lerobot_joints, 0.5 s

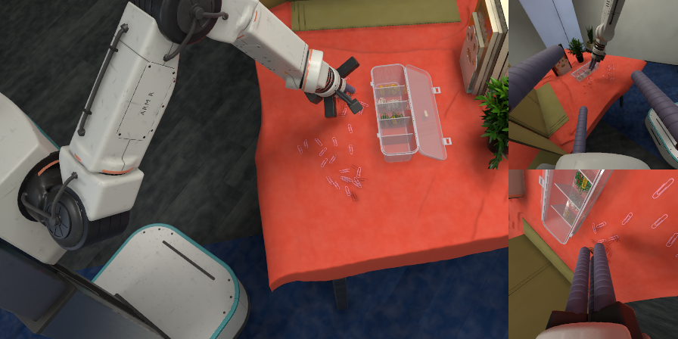R joints 132 5 -8 106 -26 6 -106, 687 -344 104, 50 -9 -86, -75 -54 -38, 10. L joints 123 37 31 82 61 -83 86, 664 104 351, -7 -99 -15, -100 7 1, 116. Torso joints 718. Camera 54 -769 1117, 29 42 -86, 60 -78 -18
{"right_j1.pos": 132.3, "right_j2.pos": 4.6, "right_j3.pos": -8.2, "right_j4.pos": 106.1, "right_j5.pos": -25.6, "right_j6.pos": 6.0, "right_j7.pos": -106.2, "right_grip.pos": 8, "left_j1.pos": 122.7, "left_j2.pos": 36.7, "left_j3.pos": 30.6, "left_j4.pos": 82.4, "left_j5.pos": 60.9, "left_j6.pos": -83.0, "left_j7.pos": 85.6, "left_grip.pos": 100, "t1.pos": 718.3}

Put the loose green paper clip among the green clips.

{"right_j1.pos": 127.7, "right_j2.pos": 4.3, "right_j3.pos": -11.1, "right_j4.pos": 92.8, "right_j5.pos": -23.2, "right_j6.pos": -12.4, "right_j7.pos": -106.4, "right_grip.pos": 5, "left_j1.pos": 122.8, "left_j2.pos": 36.7, "left_j3.pos": 30.5, "left_j4.pos": 82.5, "left_j5.pos": 60.8, "left_j6.pos": -82.9, "left_j7.pos": 85.5, "left_grip.pos": 100, "t1.pos": 717.9}
